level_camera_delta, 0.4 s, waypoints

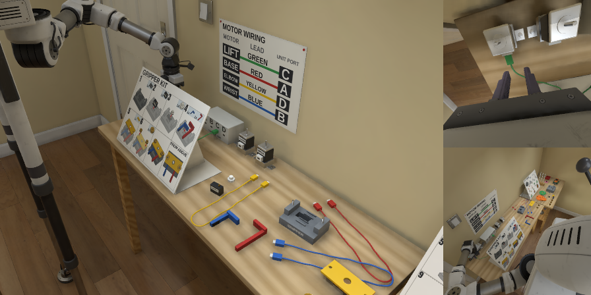R -204 685 1404, 0 100 1, 61 1 -79, 30. Base. Camera 766, 0 55 83, 100 0 0

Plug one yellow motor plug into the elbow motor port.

R500495494500500500500
